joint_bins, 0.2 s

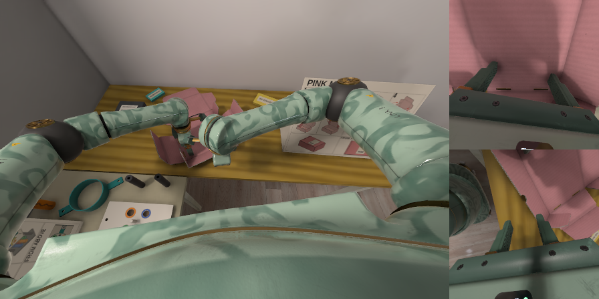R joints 75 18 -97 119 87 -113 51, 360 -27 906, 28 -1 -96, 96 -2 28, 45. L joints 71 20 -96 76 94 -84 2, 483 101 795, 0 0 -100, -99 -11 0, 95. Torso joints 360. Base. Head -8 62. Camera 121 -8 1378, 47 -7 -88, -14 -99 0

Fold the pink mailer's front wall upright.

118 123 124 117 115 135 122 105 127 126 129 127 127 128 114 221 128 128 128 128 128 128
